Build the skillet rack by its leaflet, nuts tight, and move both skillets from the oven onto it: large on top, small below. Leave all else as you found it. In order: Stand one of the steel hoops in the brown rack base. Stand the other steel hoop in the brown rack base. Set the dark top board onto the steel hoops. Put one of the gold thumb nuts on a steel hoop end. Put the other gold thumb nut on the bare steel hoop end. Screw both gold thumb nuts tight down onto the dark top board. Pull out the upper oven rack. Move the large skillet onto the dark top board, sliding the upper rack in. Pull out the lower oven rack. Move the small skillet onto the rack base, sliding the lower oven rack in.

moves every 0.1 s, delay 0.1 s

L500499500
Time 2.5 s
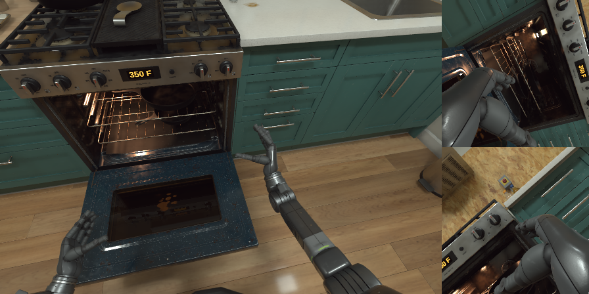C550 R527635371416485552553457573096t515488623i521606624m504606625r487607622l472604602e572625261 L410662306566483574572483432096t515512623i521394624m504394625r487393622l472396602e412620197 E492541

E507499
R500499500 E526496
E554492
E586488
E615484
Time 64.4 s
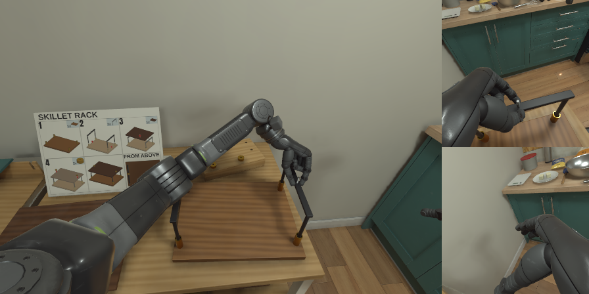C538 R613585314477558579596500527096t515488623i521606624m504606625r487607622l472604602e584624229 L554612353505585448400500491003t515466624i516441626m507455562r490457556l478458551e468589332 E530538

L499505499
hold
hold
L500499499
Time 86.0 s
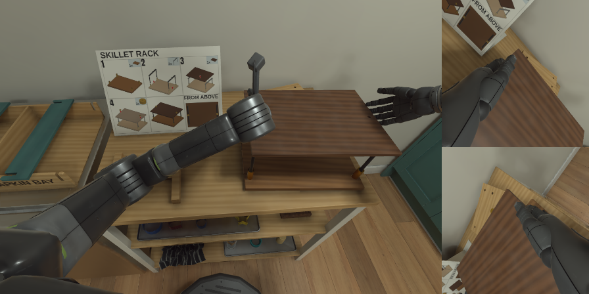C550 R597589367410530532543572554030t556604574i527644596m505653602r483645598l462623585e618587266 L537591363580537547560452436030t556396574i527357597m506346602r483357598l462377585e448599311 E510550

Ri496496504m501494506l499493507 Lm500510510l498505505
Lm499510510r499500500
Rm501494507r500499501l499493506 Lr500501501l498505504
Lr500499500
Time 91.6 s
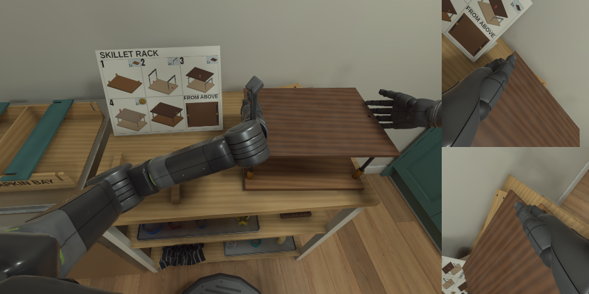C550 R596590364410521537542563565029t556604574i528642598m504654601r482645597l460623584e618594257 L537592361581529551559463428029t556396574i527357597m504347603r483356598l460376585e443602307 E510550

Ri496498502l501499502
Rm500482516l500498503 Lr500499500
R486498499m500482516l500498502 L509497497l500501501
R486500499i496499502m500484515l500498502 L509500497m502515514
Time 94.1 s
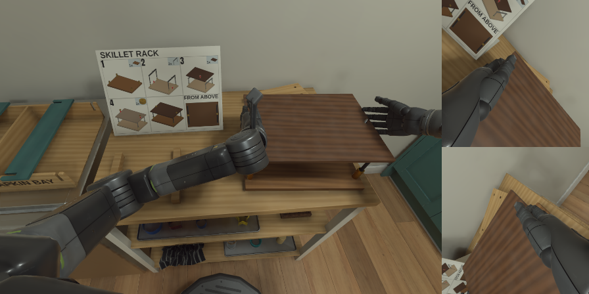C550 R597595364410521537542562567030t556604574i527643597m504654601r482643599l461623585e616597255 L537598360581528551559464427029t556396574i527357597m505348603r483355597l460376585e442605305 E510550

R506498499m502481518l500498502 L490497498l500502501e493514485
R510498499m502483515r500501500l499500500 L486497498l500500499e492516482
R511489499i502499501m502488509r500504496l500501499 L485491498m502509508l499499497e491509489
R510479498i503499502m502494504r500504496 L485484498m501506506l499498497
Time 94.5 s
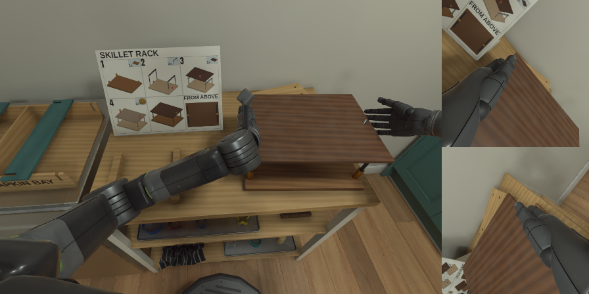C550 R601595364408518535538564567024t556604574i523645595m504640615r482643600l460622586e617595256 L532597360583526550556463426024t556396574i527357597m507358612r483355597l461380589e439610299 E510550

R506467497502500499500i503499502r500503496l500501499 L486474499501501500500m499498498
R501460495503502495500m502501499r500503496 L485466500m498492493
R490467490506505489500m499509492r500502498 L476467502501501503500m498489489e488485514
R479481484510508482500m498513488 L463476504502501507500m498491491e473484511
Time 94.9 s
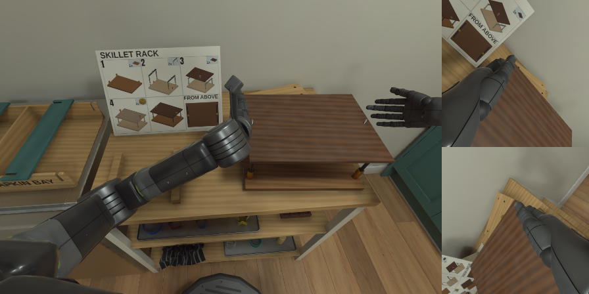C550 R603583363410521538542560568023t556604574i526644597m506639616r483644599l460622585e620591256 L527587360583526549556464425026t556396574i527357597m506354609r483355597l460380589e436607303 E510550

R469492480512510477500m498512489 L451485506503501510500e459484505
R465496478511510475500m499507493r500502497 L446492506503502512500e451484499
R463498479509510475500m500504496r500501498 L443496507503502512500e448482494
R465499480507510475500r500500499 L444498507503502512500e448481490
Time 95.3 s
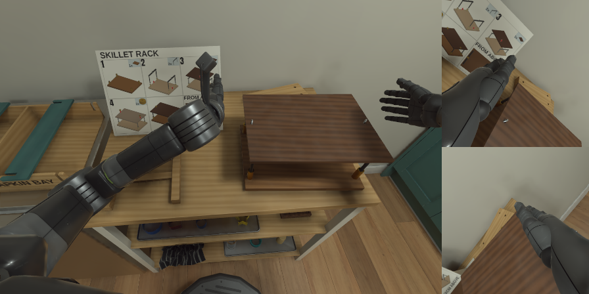C550 R592581356426541554567532567029t556604574i526644597m504652603r482646597l460622585e623593245 L508582363579536549559475423030t556396574i527357597m504347602r483355597l460380589e418600303 E510550

R468498482506509476500m500501499r500499501 L445498507503502513500e448479486
R471499484505509478500 L445497507503502513500e449476482
R480498489503506485500 L444496507502502513500e450473479
R492498495501503493500 L445497507502502512500e453471476
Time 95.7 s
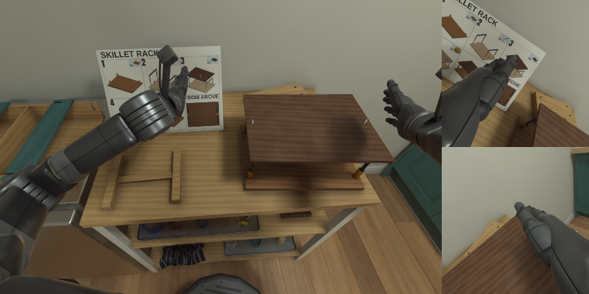C550 R580582349451556567581502558030t556604574i526644597m505653602r482645597l460622585e621596246 L483582366572549548560490420030t556396574i527357597m504347602r483355597l460380589e397590296 E510550

L451498506502502511500
L461498505502502509500
L476498503501501506500
L490499501
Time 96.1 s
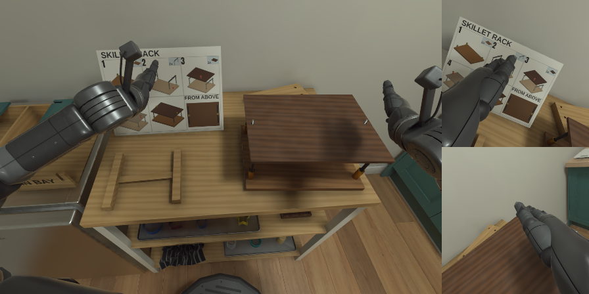C550 R580582349453557567582500558030t556604574i526644597m505653602r482645597l460622585e621596247 L466582368567557548558500418030t556396574i527357597m504347602r483355597l460380589e384581288 E510550

hold
hold
hold
hold
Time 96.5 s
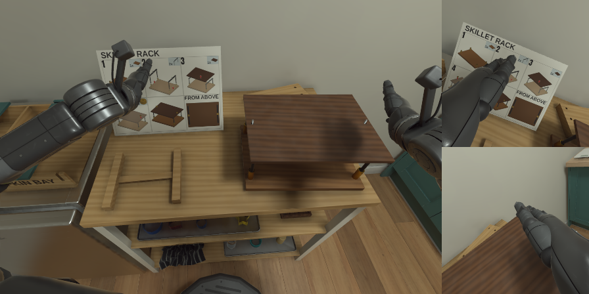C550 R580582349453557567582500558030t556604574i526644597m505653602r482645597l460622585e621596247 L466582368567557548558500419030t556396574i527357597m504347602r483355597l460380588e384581288 E510550

hold
R499499498 L499499499
hold
R499499499
L500499499
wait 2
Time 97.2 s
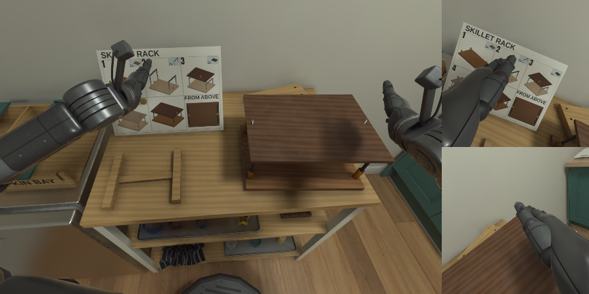C550 R580582349453557567582500558030t556604574i526644597m505653602r482645597l460622585e621597247 L466582368567557548558500419030t556396574i527357597m504347602r483355597l460379588e384581287 E510550

E504498
E523492
E552483
E576475
Ll500498497 E582474
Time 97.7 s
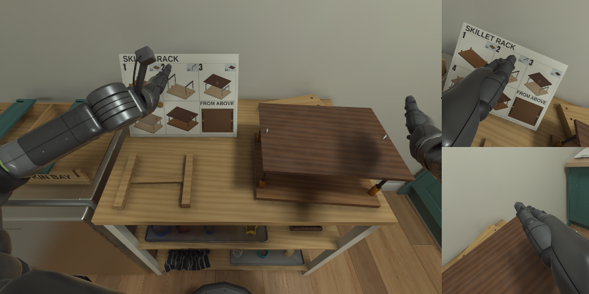C547 R598583333464557574590500543030t556604574i526644597m505653602r482645597l460622585e622598226 L489583371574557536544500410030t556396574i527357597m504347602r483355597l460379588e395582305 E519547

E564479
hold
hold
hold
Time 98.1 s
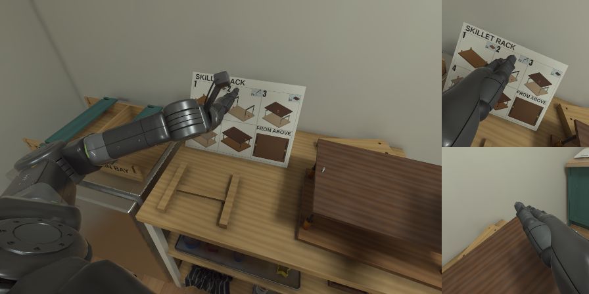C543 R618584309481557580597500523030t556604574i526644597m505653602r482645597l460622585e618599199 L519584370580557519523500403030t556396574i527357597m504347602r483355597l461380588e413583325 E532543

hold
hold
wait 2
B499498494
B497494480
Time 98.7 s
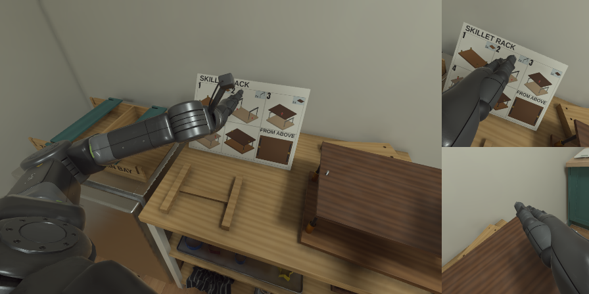C542 R618584308482557580597500522030t556604574i526644597m505653602r482645597l460622585e618599198 L520584369580557519523500403030t556396574i527357597m504347602r483355597l461380588e414583326 E532543

B495488462
B493484448
B492482441
B492483444
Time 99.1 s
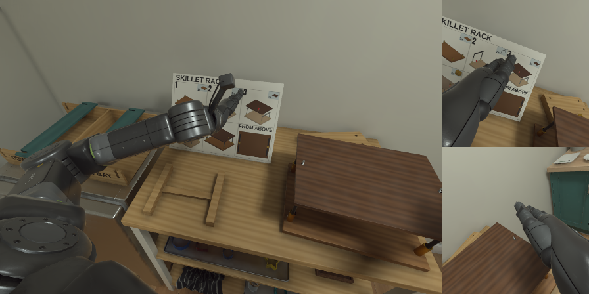C542 R619584308482557580597500522030t556604574i526644597m505653602r482645597l460622585e617599202 L520584369580558519523500403030t556396574i527357597m504347602r483355597l461379588e411583325 E532543

B494486455
B497491471
B501496487
B512495485
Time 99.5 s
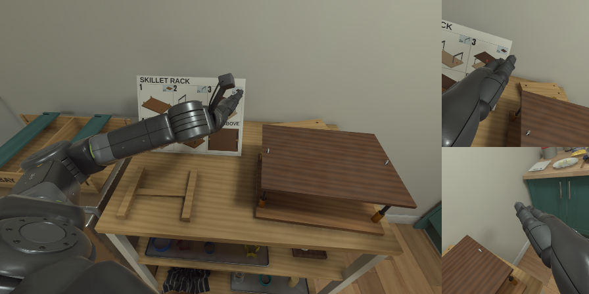C542 R618584308481557580597500522030t556604574i526644597m505653602r482645597l460622585e617599200 L520584370580557519523500403030t556396574i527357597m504347602r483355597l461379588e413583327 E532543

B526488469
B539480450
B545475441
B546474440
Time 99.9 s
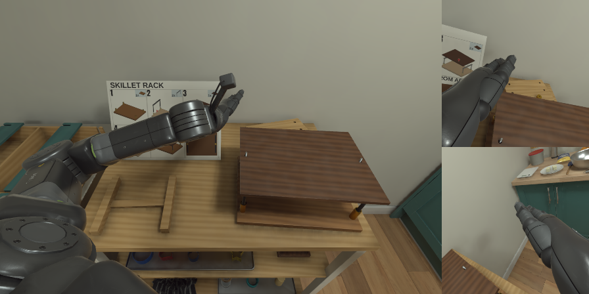C543 R620584308482558580598500522030t556604574i526644597m505653602r482645597l460622585e616599199 L521585370580558518523500403030t556396574i527357597m504347602r483355597l461379588e411584322 E532543

B541477447
B530484462
B514493481
hold
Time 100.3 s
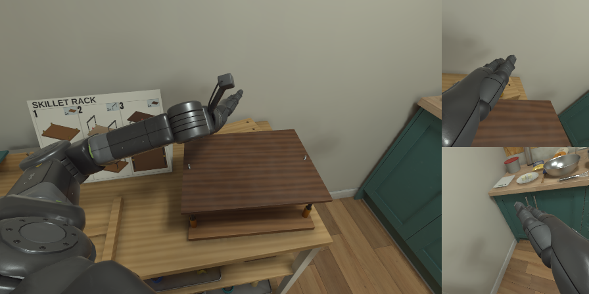C543 R617585307481557580597501522030t556604574i526644597m505653602r482645597l460622585e614599196 L519584368579558519523500403030t556396574i527357597m504347602r483355597l461379588e410583324 E532543

hold
hold
hold
hold
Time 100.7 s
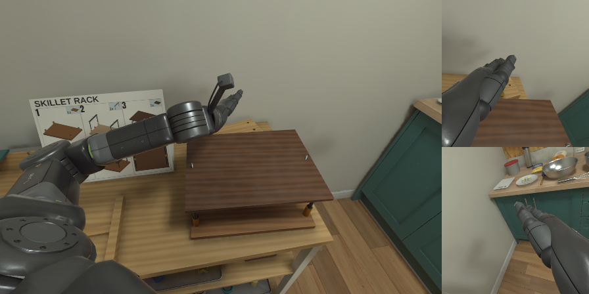C542 R619584308482557580597500522030t556604574i526644597m505653602r482645597l460622585e618599199 L520584370580557519523500403030t556396574i527357597m504347602r483355597l461379588e414583326 E532543

hold
hold
hold
Ll500499499
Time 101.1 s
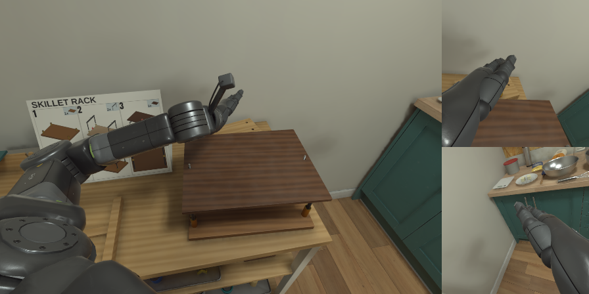C542 R618584308481557580597500522030t556604574i526644597m505653602r482645597l460622585e617599199 L520584369580557519523500403030t556396574i527357597m504347602r483355597l461379588e414583326 E532543

Lt506503502i499502503m500503503
Lt521524515i495512512m499526518r500513512l499500500
Lt519554534i491522519m500579518r503558523l503526516
Lt493581546i490531522m501602481r506596498l512567510
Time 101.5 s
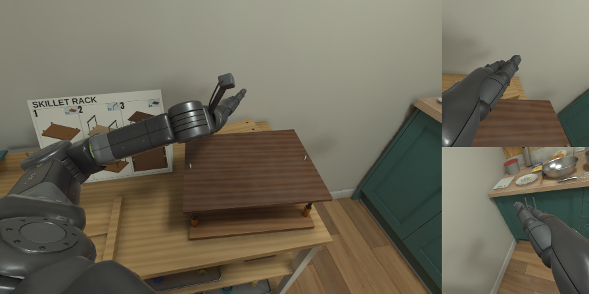C542 R618584308482557580597500522030t556604574i526644597m505653602r482645597l460622585e617599199 L520584369580557519523500403029t574416587i522367608m504376621r483372611l461383591e414583326 E532543

Lt448592537i493527516m502579457r507589458l518579479
Lt442568519m502535458r505549447l514557459
Lt461538503l508520463
Lt487516497m501502493r500500491l504501484
